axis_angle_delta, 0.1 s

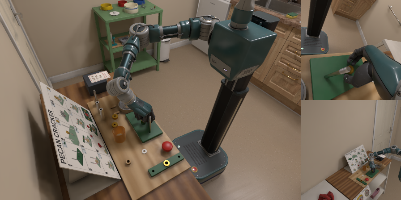R 495 0 54, 1 1 -100, -80 60 0, 33, tips 15 24 124, 24 71 125, 6 71 125, -10 41 63, -22 40 56. Base. Camera 728 528 746, -32 -64 -70, -90 44 2

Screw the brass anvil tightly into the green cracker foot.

position: 0.1 0.1 0.0; rotation: -0.02 -0.01 1.00 28.5; gripper: 3.3; thumb: 0.0 0.0 0.0; index: 0.0 0.0 0.0; middle: 0.1 0.0 0.0; ring: 0.0 0.0 0.2; little: 0.0 0.0 0.1
base: 0.0 0.0 0.0
